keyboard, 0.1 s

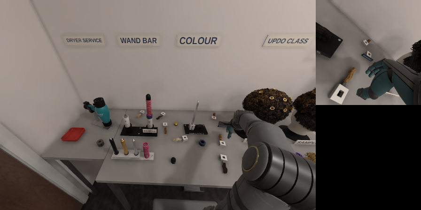R 430 513 421, 5 99 -14, 48 10 87, 43, tips 13 12 104, 18 67 105, 4 67 105. Base. Camera 578, 0 58 82, 100 0 0

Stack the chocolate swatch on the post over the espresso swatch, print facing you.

> a7 r3 s8 k2 e9 l2 x1
